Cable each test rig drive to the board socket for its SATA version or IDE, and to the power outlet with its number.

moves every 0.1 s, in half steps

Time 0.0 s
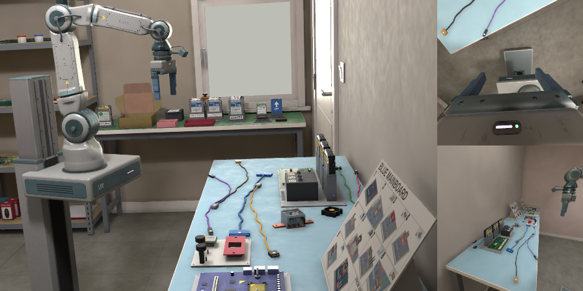C512 R448562739499600500462500408110e362489744

hold
B504500496
B515500486
B530499473
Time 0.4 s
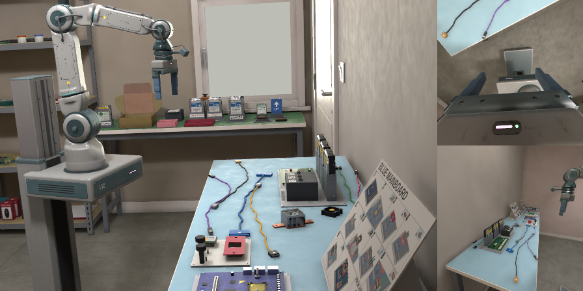C512 R451562736500600500460500409110e364489743

B544498460
R504502494 B553498452
B558497449
B559497448
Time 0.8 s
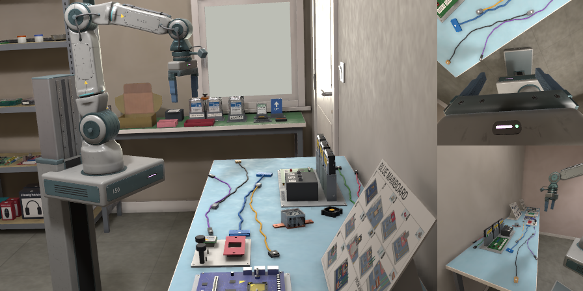C512 R469562711500600500447500415110e382489733

B555497451
B547498460
B536499470
B522499482
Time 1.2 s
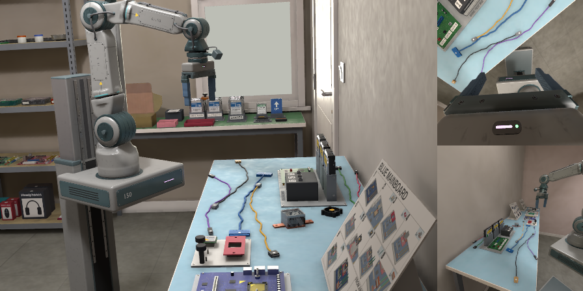C512 R481563689499600501437500422110e399489720

R498498504 B509500495
B506500511
B512500528
R504502500 B523501543
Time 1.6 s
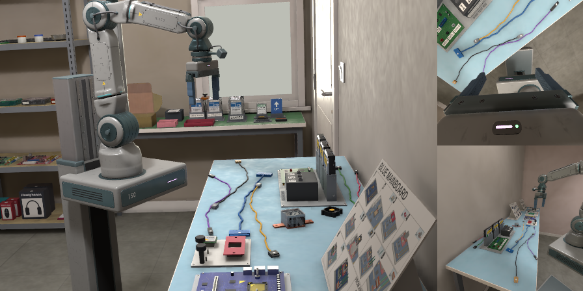C512 R486562691500600500441500419110e402489717

B531501556
B536502565
B538502571
B539503572
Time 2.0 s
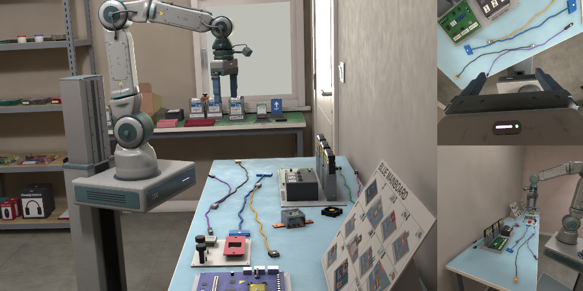C512 R504562700500600500457500410110e416489710

B537502568
B532502560
B526501548
B518501534
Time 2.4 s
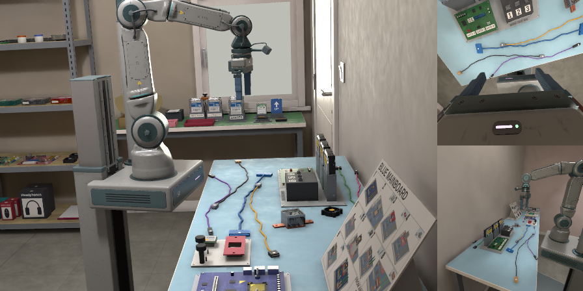C512 R517563712499600500473500404110e430489706

B510501517
hold
hold
hold
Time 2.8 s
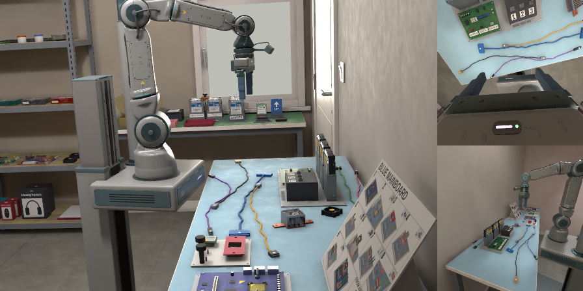C512 R519562713499600500475500403110e432489706

R500500498
hold
hold
hold
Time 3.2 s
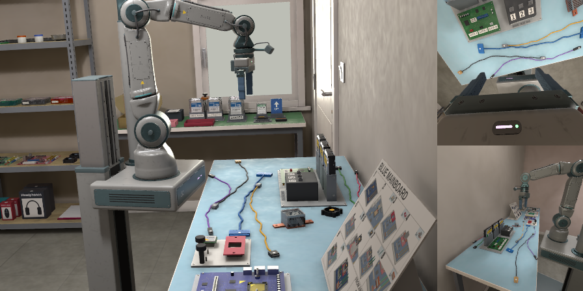C512 R519562713499600500475500403110e432489706

R517510515500508500500 B500500500
R534522531500516500500
R553534544500524500500
R564542555500532500500
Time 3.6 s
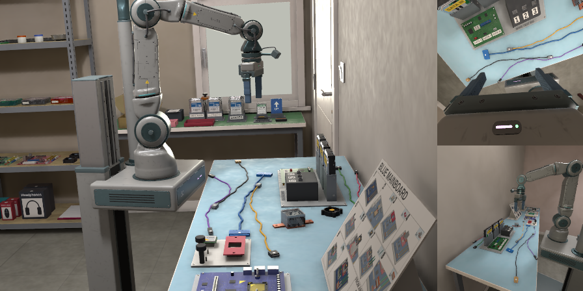C512 R527568720499600500461500408110e440489707

R575550566502538500500
R584556573502542500500
R588560576502544500500
R588560574502544500500
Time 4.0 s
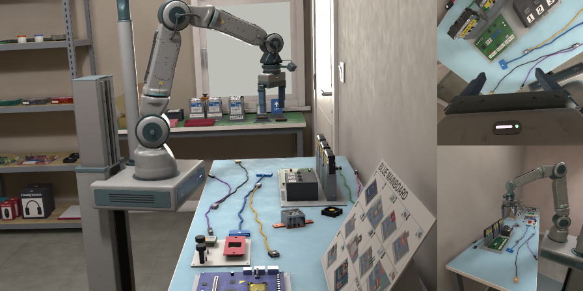C512 R545580736498600501434500424110e463492709

R586562573502542500500
R588562572500544498500
R591564570500544498500
R591566568502544498460
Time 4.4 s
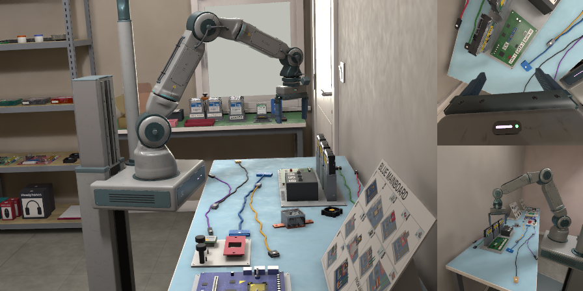C512 R564594751498600501414499450110e486502717

R591568562502546498460
R592570556500546498460
R594574548500546498474
R595580538500546498500
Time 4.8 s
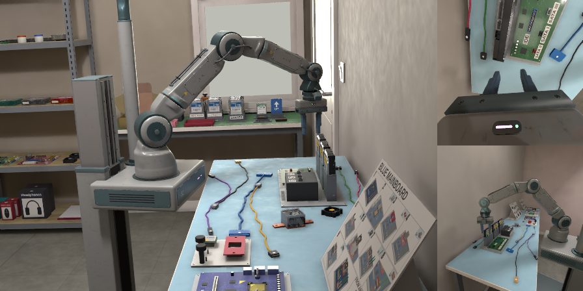C512 R583610763499600502402499482044e505519728

R595584522502546498500
R592586510504544498500
R578582498504538498500
R561574493504530498500
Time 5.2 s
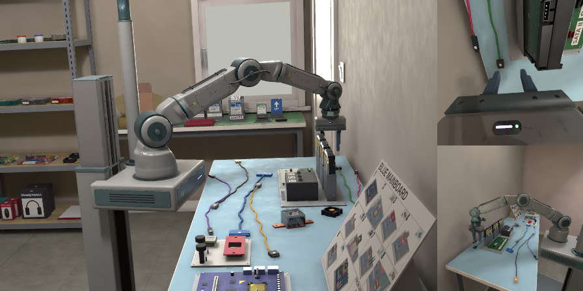C512 R599626765499600504400499510044e520543734

R539562491502518496500
R521548494502510498500
R510528497
R504512498
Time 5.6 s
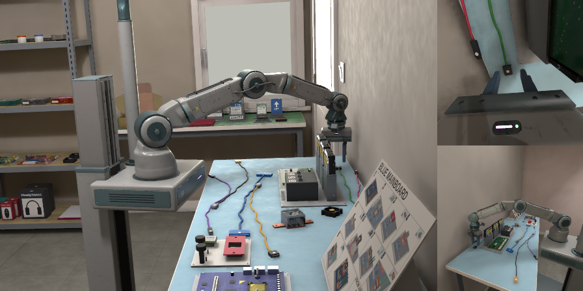C512 R605637764500600505402499519044e525554734

hold
hold
hold
hold
R504512498500498500494
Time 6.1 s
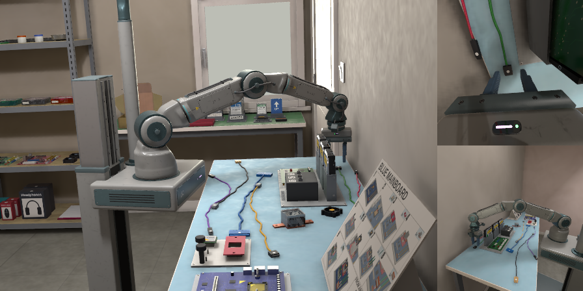C512 R605637764501600505402500519044e525554734

R506524499500496500500
R506530499500496500500
R502526498
R500520498500498500500
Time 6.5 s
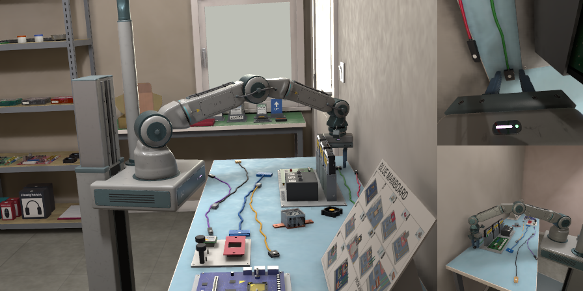C512 R606643764500600505401500517038e526558734

R500514500
hold
R502510500
R502510500500500498462
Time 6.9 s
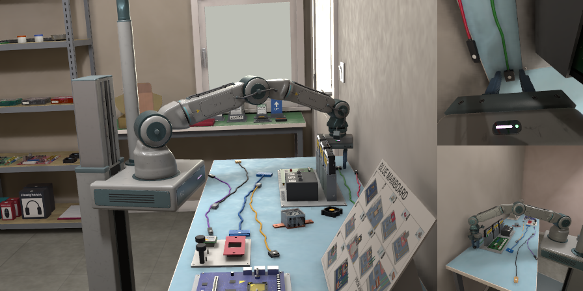C512 R606643764500600505401499516037e526559734

hold
hold
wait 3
R500482500498496500500
R498458502494488498500
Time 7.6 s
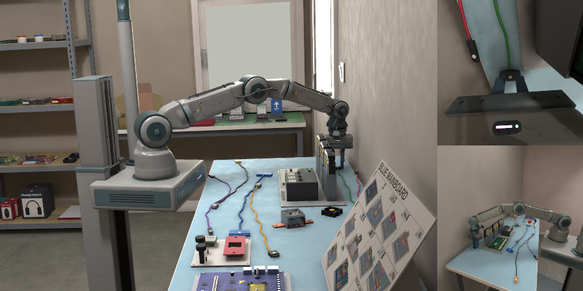C512 R606643764501600505401500515021e526558734

R493436507488474495500
R489434509480462494500
R491442507477452492500
R494450503477446488500
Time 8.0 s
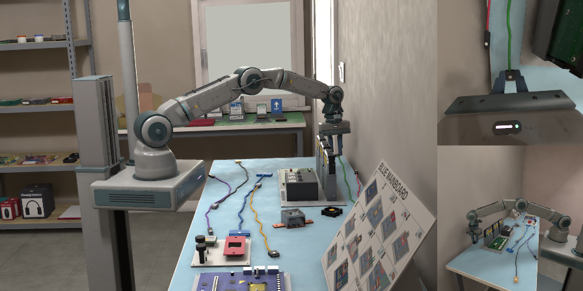C512 R605630765506600493401505488021e522550738

R494454498479444486500
R497456494479444484500
R501460486481444482500
R501460482483442483500
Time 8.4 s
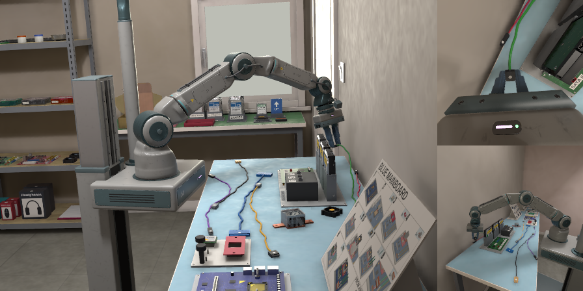C512 R604620764523596484416511447021e514536740

R502462476485442483500
R502462472488442481500
R501464468488444479500
R499464466490444477500
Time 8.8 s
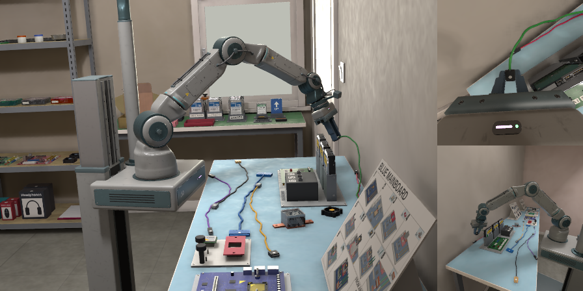C512 R605612758543590489449514415021e506522734

R497466464490444475500
R495466461490444473500
R493466459490446471500
R489466459493448467500
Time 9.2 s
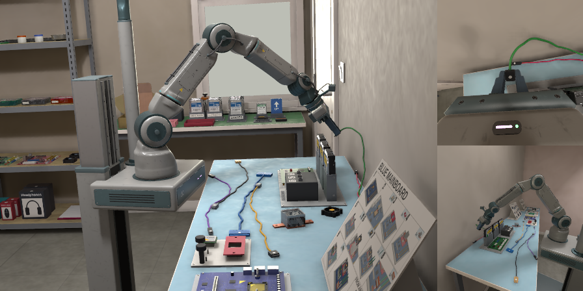C512 R604605750561579505491514401021e498511723

R481468458493452463500
R473470458493458459500
R467472465496474455500e456482551
R466472469498488452500e465494563
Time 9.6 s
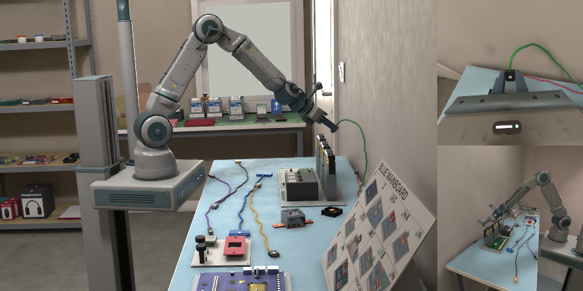C512 R598599741578559523524507403021e488504724

R466472473498504448500e476504566
R464478479498520448500
R463486485500532450500
R467494491502538456500
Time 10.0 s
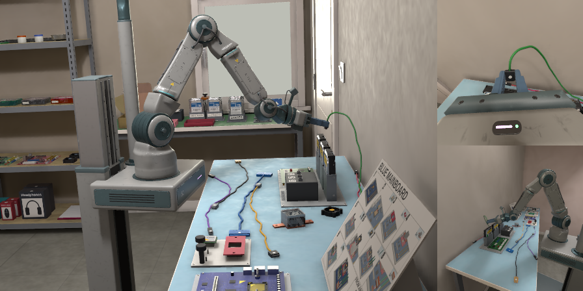C512 R590594736596526513514498401021e484507739

R479504492501534466500
R492516497502528476500
R502522498503518484500
R504516500
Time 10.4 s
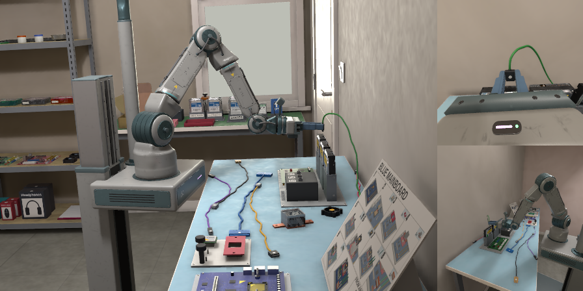C512 R587596735599507493493498400021e487516753

R502508500500502498500
R500504500
hold
hold
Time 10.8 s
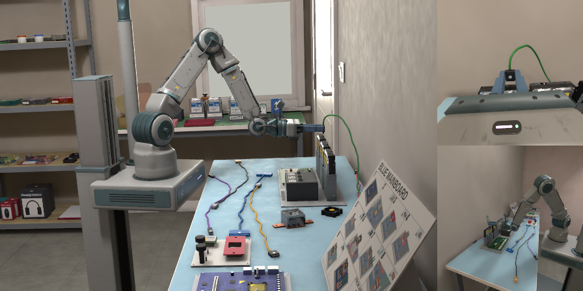C512 R588598735599506492492498400021e487518754

hold
hold
R502506500
R504514498
R504516498
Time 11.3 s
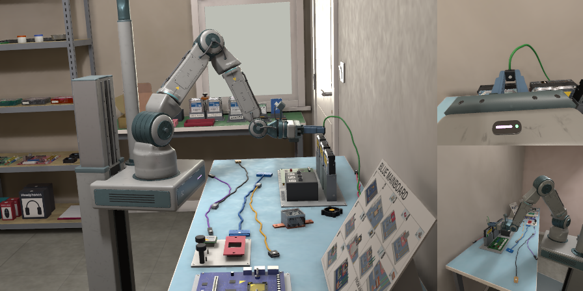C512 R588599735599506492492498400021e488519755

R502514498
R500510498
R500508498
R500510500
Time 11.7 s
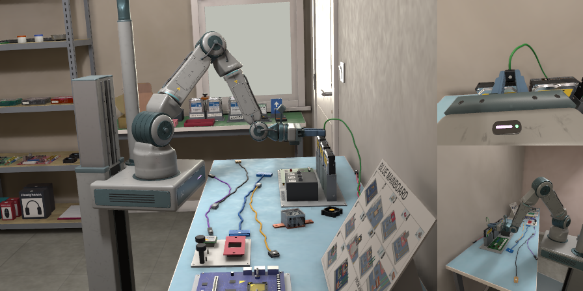C512 R588602735599506492492498400021e490521756

R498512500
R498516500
R498522500
R498526500
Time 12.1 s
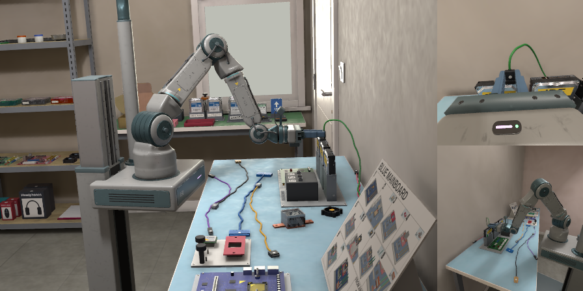C512 R588602735600503492492499400021e492523757

R498530500
R498530500501500508500
hold
hold
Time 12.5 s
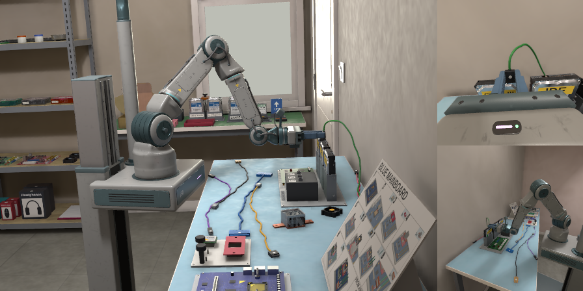C512 R588603735600502492492499400021e493525757

R500518500
R500512500
R500504500
R500498500
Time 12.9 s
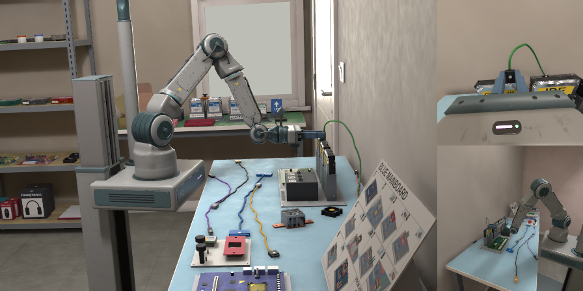C512 R588603735600505492492499400021e492523756

R500496500
hold
hold
R500500500500500500500
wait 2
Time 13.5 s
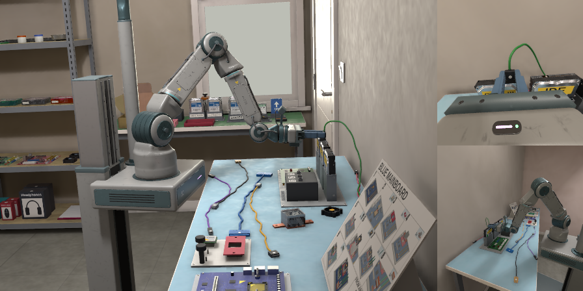C512 R589603735599507492492499400021e491522755

hold
R500500500500500500510
R500500500500500500507
hold
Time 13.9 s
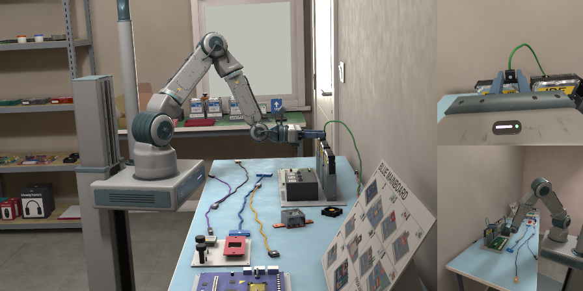C512 R589603735599507492492499400028e491522755

hold
R492494497
R474482496498500504500
R463474487497500514500
R465472467494502528500
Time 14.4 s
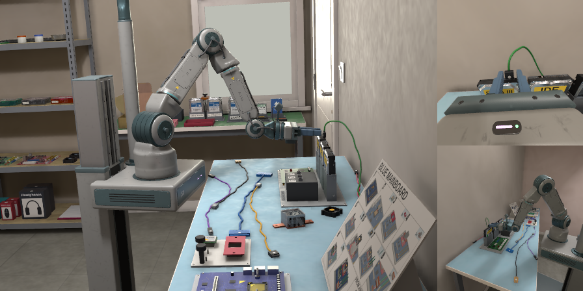C512 R584600734599511492492498400028e486516752

R476480448493502542500
R487488435490500551500
R496492425487498557500
R501494420487494559500
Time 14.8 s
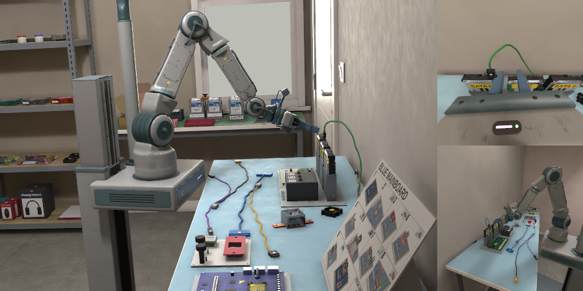C512 R581597721589544490495487401028e475501735

R499496420485492555500
R498496424486490547500
R500498430486490543500
R502498426487488541500
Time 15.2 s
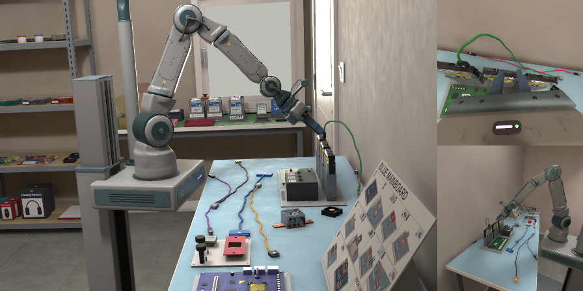C512 R581596706571569490507478403028e474496719

R500498426485484541500e520502433
R501498420485480541500e527510446
R501504416484474543500e540518453
R502508406484470545500
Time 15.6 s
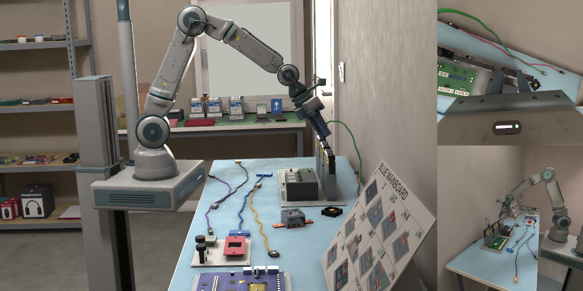C512 R582595687545588488531472409028e480498706

R504514404482468545500
R504518406480466543504
R506524408478464542500
R508530408477462540500
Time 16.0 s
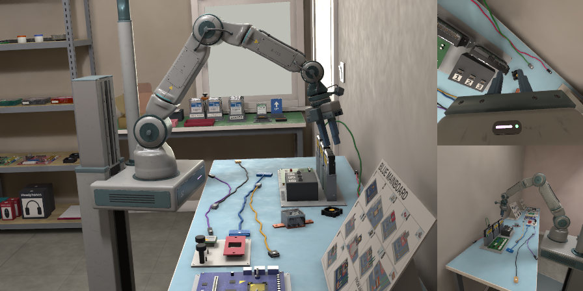C512 R583599667519597483562475425032e494507698

R509538412477462540500
R513546415475464538500
R517556419471464536500
R521564421469464536500
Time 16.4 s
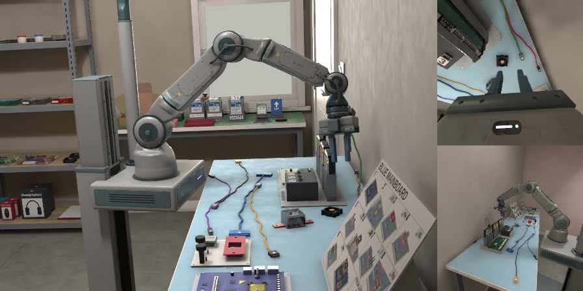C512 R586609648498594467586485450032e509521693

R524570426467464533500
R530574430465466529500
R529574442466472523500
R526570456470478518500
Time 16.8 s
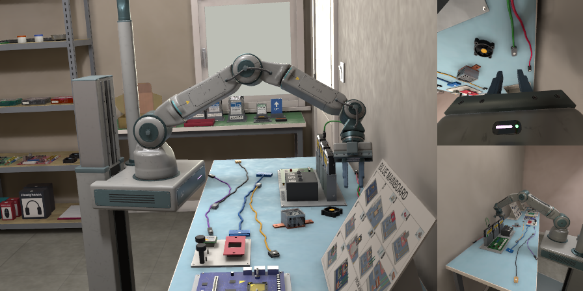C512 R591625633488582444597497475032e523540693

R518560471479484510500
R511546485488490503500
R504526494
R502512500
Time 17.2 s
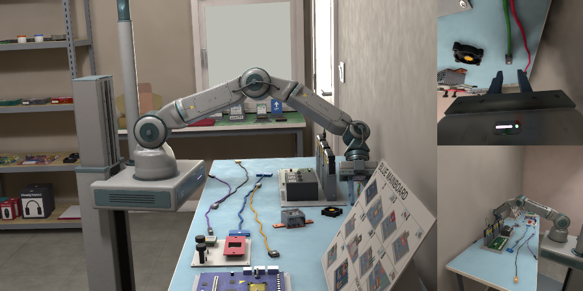C512 R594635629489575435599500483032e527550694

R500504500500500500500
hold
hold
hold
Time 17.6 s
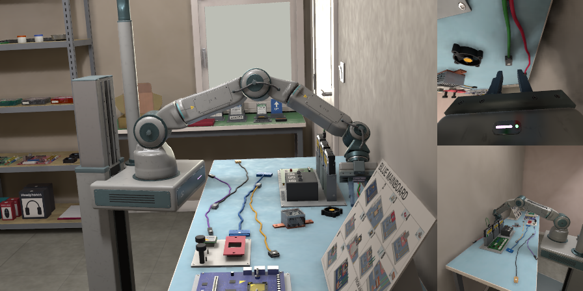C512 R594635629489575435599500483032e528550694

R500512502
R498526502
R498532502
R500526502
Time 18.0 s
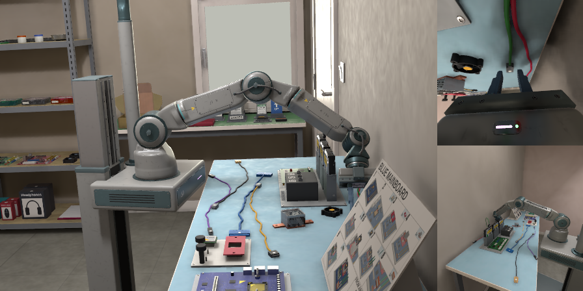C512 R594640629489575435599500483032e528553694

R500520500
R500516500
hold
hold
R500500500500500500468
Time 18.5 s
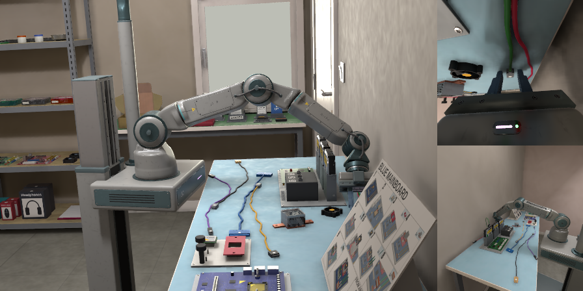C512 R594643629489575435599500483032e529555694

hold
hold
hold
hold
hold
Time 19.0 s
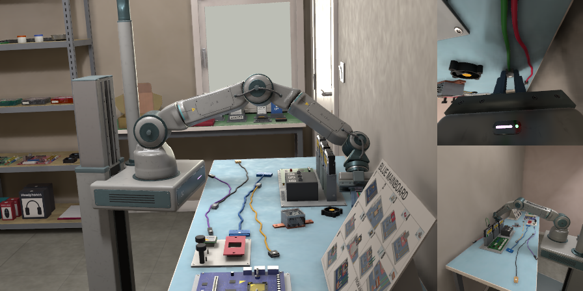C512 R594643629489575435599500483015e529555694

R500476504502502498500
R499450512506502497500
R498428528512504495500
R497416542519508492500
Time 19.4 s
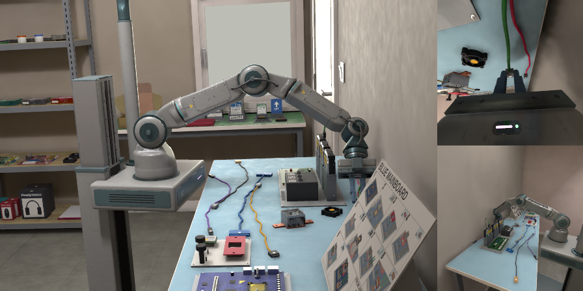C512 R594632634490579440598498481015e526547694

R495404558525514486500
R496398570530518482500
R498396578532520481500
R501398580532524479500
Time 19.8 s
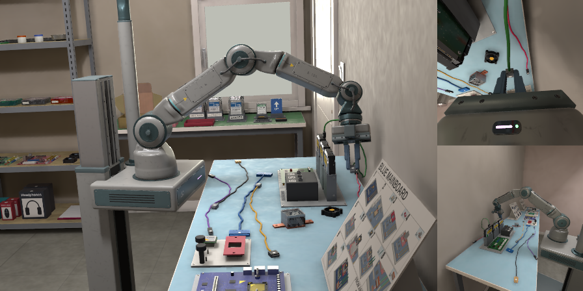C512 R593610649495591459594490466015e517530694

R501396582532528475500e453436510
R503396583530530472500
R499398584529536470500
R493406580529540470500
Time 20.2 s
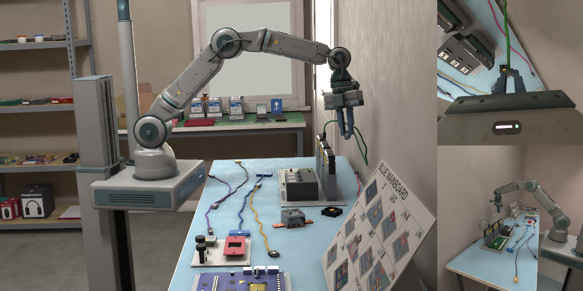C512 R593587667508598480579482441015e505516697

R480420571527542468500
R465438557525546468500
R446462544523548468500
R433486533521548468500
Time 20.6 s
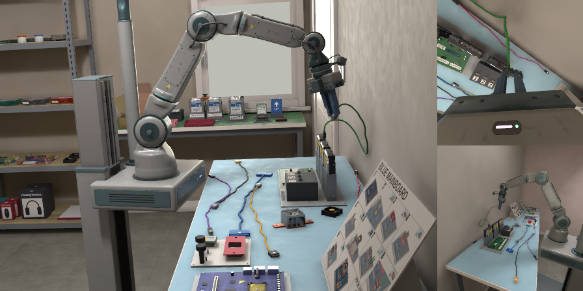C512 R584576678527596491549479415015e487502700

R420514523519548467500
R412538519517548467500
R414564523517546467500
R423582530517542465500
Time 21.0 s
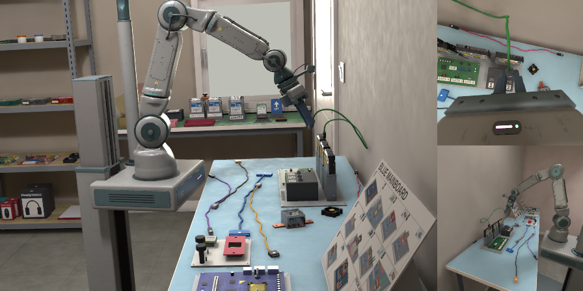C512 R566586683547588490511483402015e465492703

R440596543519534461500
R454600548519524459500
R472596546515514463500
R487588539513506469500
